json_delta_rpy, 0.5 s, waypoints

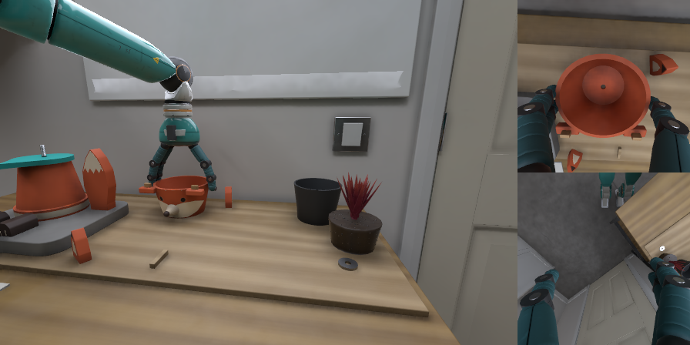R 418 -135 407, 0 0 -100, 0 100 0, 126, tips 0 -75 146, 12 74 147, -12 74 147. L 424 578 77, 0 0 -100, 60 -80 0, 124, tips 0 71 146, 12 -71 147, -12 -70 147. Base. Head 46 13. Camera 173 67 226, 68 70 -22, 72 -70 0

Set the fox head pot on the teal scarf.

{"right": {"position": {"x": 0.0, "y": 0.0, "z": -0.1}}, "left": {"position": {"x": -0.4, "y": 0.4, "z": 0.0}, "rotation": {"roll": 0.1, "pitch": 0.0, "yaw": 0.0}, "grip": 0.82, "thumb": {"thumb_x": 0.0, "thumb_y": -19.3, "thumb_z": 3.4}, "index": {"index_x": 0.0, "index_y": 13.7, "index_z": 3.4}, "middle": {"middle_x": 0.0, "middle_y": 15.1, "middle_z": 3.4}}, "base": {"forward": 0.1, "left": 0.0, "turn_left": 0.0}, "head": {"pan": -0.1, "tilt": 0.0}}
